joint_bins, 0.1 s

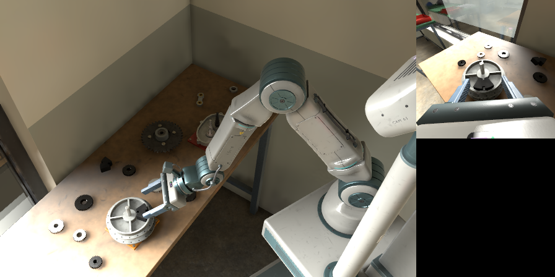R joints -45 34 6 126 159 36 4, 388 483 106, 32 77 -55, 92 -38 1, 72. Torso joints 520. Camera -252 662 1150, 55 -34 -76, -53 -85 0

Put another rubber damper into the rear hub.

133 120 125 136 129 128 130 166 128
